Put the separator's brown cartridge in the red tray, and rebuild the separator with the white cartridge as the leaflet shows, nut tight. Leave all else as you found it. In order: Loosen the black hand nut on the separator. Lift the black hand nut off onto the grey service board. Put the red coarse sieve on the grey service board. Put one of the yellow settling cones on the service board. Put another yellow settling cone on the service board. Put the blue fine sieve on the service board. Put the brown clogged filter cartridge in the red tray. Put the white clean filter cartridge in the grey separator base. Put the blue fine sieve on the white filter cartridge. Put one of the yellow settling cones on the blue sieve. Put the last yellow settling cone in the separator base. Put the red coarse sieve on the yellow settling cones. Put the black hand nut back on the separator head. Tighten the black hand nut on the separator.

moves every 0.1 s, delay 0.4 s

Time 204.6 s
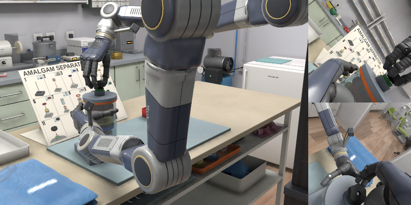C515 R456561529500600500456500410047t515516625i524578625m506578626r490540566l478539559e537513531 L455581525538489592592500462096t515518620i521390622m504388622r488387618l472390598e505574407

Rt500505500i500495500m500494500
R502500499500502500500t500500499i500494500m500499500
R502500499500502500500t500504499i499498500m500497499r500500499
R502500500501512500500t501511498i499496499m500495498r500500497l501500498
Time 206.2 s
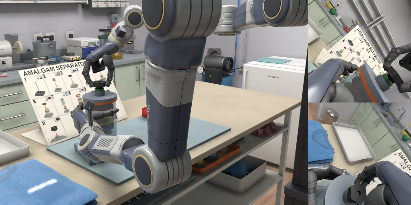C515 R456561529500600499401500513034t514522624i524572625m506571625r490540559l479540554e560513543 L455581525538489592592500462096t515518620i521390622m504388622r488387618l472390598e505574407

R500499499500555500500
R500499499500556500500r500501499e452498467
R500499499500556499500
R500499499500553499500
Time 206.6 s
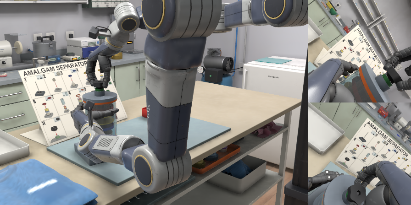C515 R456561529500600499431500573034t515522624i524572625m506571625r490542557l478542551e551511540 L455581525538489592592500462096t515518620i521390622m504388622r488387618l472390598e505574407

R501499499500535499500
R502499499501514500500
hold
R501499499500500500500t504517496r500501500
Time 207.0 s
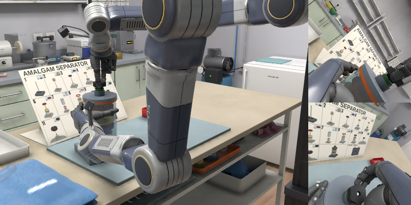C515 R456561529500600500507500600034t514521624i524571625m506570625r490542556l478542551e532510527 L455581525538489592592500462096t515518620i521390622m504388622r488387618l472390598e505574407

hold
hold
hold
hold
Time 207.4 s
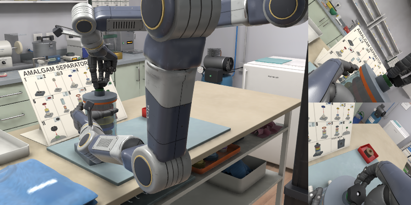C515 R456561529500600501529500596034t515521624i524571625m506570625r490543556l478542551e525511520 L455581525538489592592500462096t515518620i521390622m504388622r488387618l472390598e505574407

R501499500500498500500t502509498i499496499m500496499
R501499500500493500500t500501500i500499500m500499500e504495506
R501499500500474500500t500499500i500501500m500501500
R501499500500455500500t500498500i500503500m500503500
R502499500500446500500t500497500i500504500m500504500e542500537
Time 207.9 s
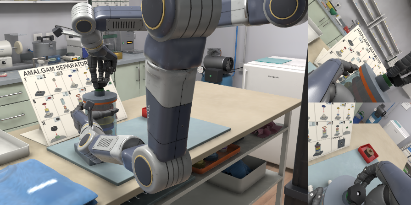C515 R456561529500600500528500596034t515521624i524571625m506570625r490543556l478542551e525511520 L455581525538489592592500462096t515518620i521390622m504388622r488387618l472390598e505574407

R502499499500445500500t500495500i500505500m500506500r500499502l500499501
R502500499499445500500r500498503l500498504e545502528
R502500499499446500500t500498500r500498507l501497504
R501499499500451501500r500500504l501499505e534499516
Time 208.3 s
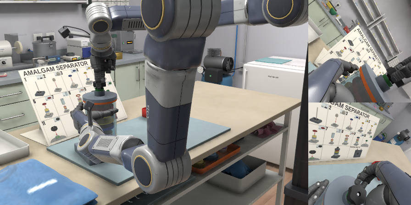C515 R456561529500600500481500598039t515519624i524573625m506573626r490543556l478542551e533510528 L454581525538489592592500462096t515518620i521390622m504388622r488387618l472390598e505574407

R500499499499456501500t500501500r500499503
R500499500499459500500r500500502l500500502e515505505
R500500500499460500500l500500502
R500499500499460501500r500500502
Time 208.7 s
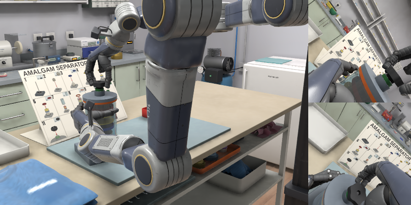C515 R457561529501600500415500553048t515515624i524578625m506578626r490541561l478539554e552511541 L455581525538489592592500462096t515518620i521390622m504388622r488387618l472390598e505574407

R501499500499460501500r500500502l500500502
R501499499500458500500e482507491
R501500498500457500500r500499501
R500499499500458501500r500499501l501500501
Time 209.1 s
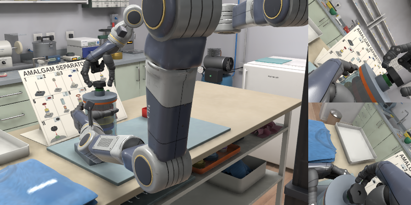C515 R456561529501600500400501501047t515516624i524578625m506578626r490541563l478539557e559512543 L455581525538489592592500462096t515518620i521390622m504388622r488387618l472390598e505574407

R500500499500460500500
R500499498501464500500
R501499497501478501500
hold
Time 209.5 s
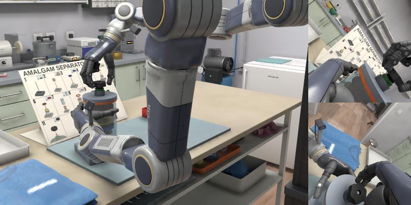C515 R457561529500600499423500437047t515516624i524578625m506578626r490541565l478539559e552516540 L455581525538489592592500462096t515518620i521390622m504388622r488387618l472390598e505574407

hold
hold
hold
Rt500501500i500499500m500499500
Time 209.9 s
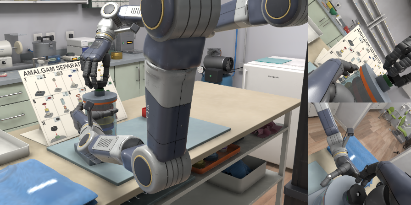C515 R456561529500600500455500411047t515516624i524578625m506578626r490540566l479539560e538513532 L454581525538489592592500462096t515518620i521390622m504388622r488387618l472390598e505574407

Rt500505500i500495500m500494500
R501499499500501500500
R501499499500502500500t500505500i500495500m500494500
R502499499500502500500t500504500i500495500m500494500
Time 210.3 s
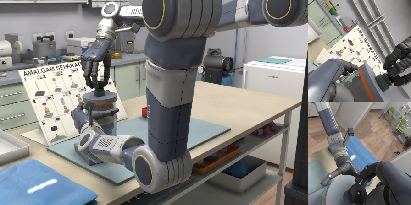C515 R456561529500600500455500411047t515516624i524578625m506578626r490540566l479539560e538513532 L455581525538489592592500462096t515518620i521390622m504388622r488387618l472390598e505574407

Rt500501500i500499500m500499500
R502500500500504500500t500505499i499497499m500497498l500500499
R501500500500519499500t501511498i499495499m500494498r500500497l500500497e520504512
R501500500500534500500t501516496i499492498m500491497
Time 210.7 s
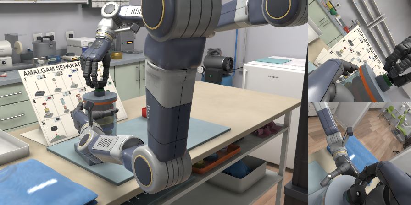C515 R456561529500600500453500412038t515520625i524573626m506573626r490540566l479539560e538513532 L455581525538489592592500462096t515518620i521390622m504388622r488387618l472390598e505574407

R502499500500541501500r500500497
R502499499500543501500i499491499m500491498r500500497l501501498e533502516
R501499499500543500500t502514497i499491498m500491497r500500497l501501498
R501499499500541500500l501501498
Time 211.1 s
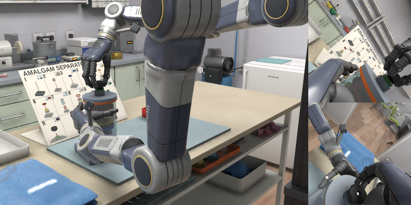C515 R456561529501600500443501418036t515521624i524572625m506572625r490540565l479539559e542514535 L454581525538489592592500462096t515518620i521390622m504388622r488387618l472390598e505574407

R501499499500539500500i498491498r500500497l500500498
R501499499500539500500
R501499499500540500500r500501497l500500498
R501499499500541500500
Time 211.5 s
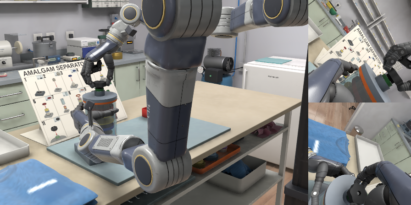C515 R456561529500600500403500475034t515523624i525572625m506572625r490540561l479540555e557515542 L455581525538489592592500462096t515518620i521390622m504388622r488387618l472390598e505574407

R501499499500545500500
R501499499500550500500t501511498i499493499m500493498r499501499l500501498e466495485
R501499499500552500500
R501499499501552499500t501513497i499492498m500492498r499501499e456498473
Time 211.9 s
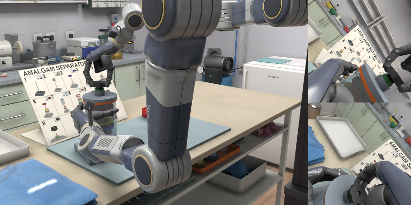C515 R456561529500600500403500525034t515522624i524572625m506571625r490540559l479540553e558510543 L455581525538489592592500462096t515518620i521390622m504388622r488387618l472390598e505574407

R501499500501552499500t501512498i499493499m500493499r500501499
R501499500500552500500t502514497i498492498m500493498r500502499e458498465
R502499499500539500500t502513497i498494499m500494498
R502499499501522500500t502515497
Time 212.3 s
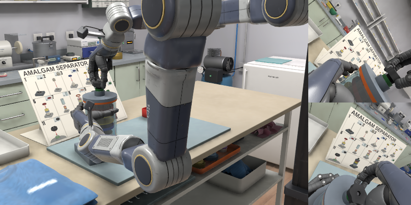C515 R456561529499600499452500588035t515522624i524572625m506571625r490541557l478541551e545508537 L455581525538489592592500462096t515518620i521390622m504388622r488387618l472390598e505574407

R502499499500513500500t502513498i499495499m500495498
R502499499500511500500t502512498
R502499499500507500500
R501499500500503500500
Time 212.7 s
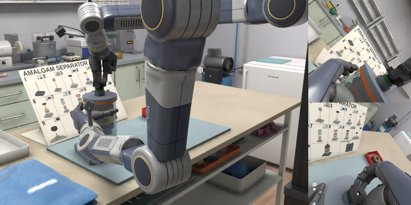C515 R456561529500600500515500599035t515521624i524571625m506571625r490543556l478541551e529508525 L454581525538489592592500462096t515518620i521390622m504388622r488387618l472390598e505574407

Ri499494499
Rt502514497i499493498m499493498
Rt502516497i499492499
Rm500492498
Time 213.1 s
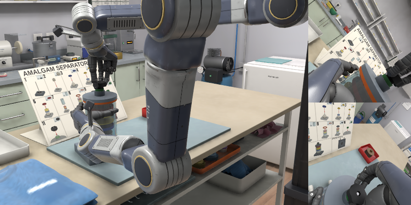C515 R456561529500600500528500596035t516521624i524571625m506571625r490543556l478541551e525508521 L455581525538489592592500462096t515518620i521390622m504388622r488387618l472390598e505574407

hold
R502499500i499492498
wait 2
R501499500500498500500t501514497i499494499m500494498 Lt500497501i500503501m500502501r500503501l500503503
R501498500500493500500t501506499i499497499m500498499 Lt500494503i500509503m500505503r500505503l500505504
R501498500500474500500t500499500i500501500m500501500
R501499500500455500500t500498500i500502500m500502500e532496533 Lm500505502r500504502l500505503
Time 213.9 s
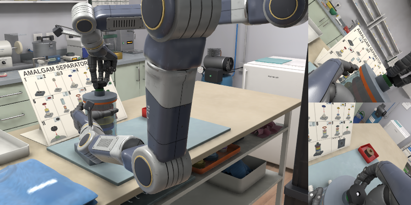C515 R456561529500600500528500596034t516521624i524571625m506570625r490543556l478541551e525508520 L455581525538489592592500462096t515518620i521390622m504388622r488387618l472390598e505574407

R502499500500446500500t500497500i500503500m500503500 Lt500495502i500497499m500505501r500505501
R503499500500445500500t499497500i500505500m500504500 Lm500505501r500505500
R503500499499445501500t499496500i500505500m500506500r500498504l500500502e546501529 Lt500496501m500506500r500506500
R502500499499445501500t499498500m500504500r500499503l500499503 Lt500501499m500505500r500505500
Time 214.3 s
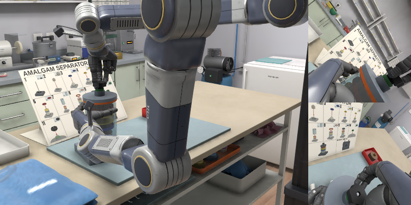C515 R456561529500600500511500599036t516520625i524571625m506571626r490543556l478541551e529508524 L454581525538489592592499462096t515514622i521399626m504391624r488391621l472395601e505574407

R501499499500450501500r500498507l501498506e535501516 Lm501500500r500506500
R500499499499456501500r500500504l500499504 Lt500485504i500505502m500503501r500502501l500505503
R500499500499459500500r500500504e515505505 Lt501470505i500512503m500507501r500505501
R500499500499460501500r500500502l500500502 Lt501459503i500518503m500511500r500507501
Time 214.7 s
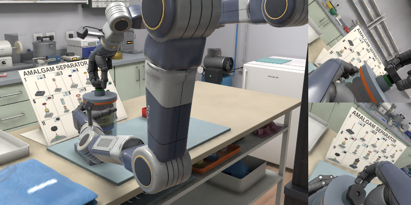C515 R456561529501600500435500576044t516516625i524576625m506576626r490543556l478541551e547507539 L454581525538489592592500462096t515510624i521398625m504397625r488397621l472397603e505574407

R500498500499462501500r500500502 Lt501462502m500511500r500507501
R501500500500461500500
R501500499500459500500r500500502l500500502
R501500499500458500500r500499501e473504488
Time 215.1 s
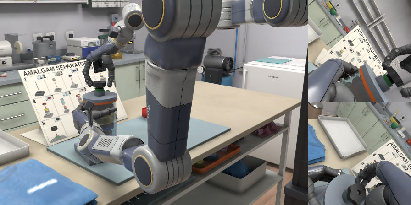C515 R457561529501600500401501516047t515515625i524577625m506578626r490541563l478540556e559509544 L455581525538489592592500462095t515508624i521399626m504398625r488399621l472401605e505574407

R500499499500458501500r500499501l501500501
R500499500500460501500
R501500499500463500500
R501499498500476500500
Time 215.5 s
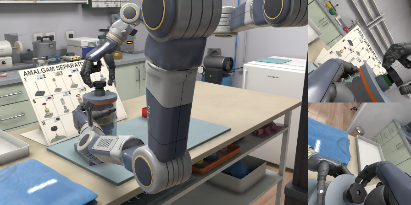C515 R457561529501600500409501458047t515515625i524577625m506578626r490541565l478539558e556515542 L455581525538489592592500461093t515507625i521399626m504398625r488399621l472402606e505574407

hold
R502499501501499500500
hold
Rt500504500i500497500m500496500
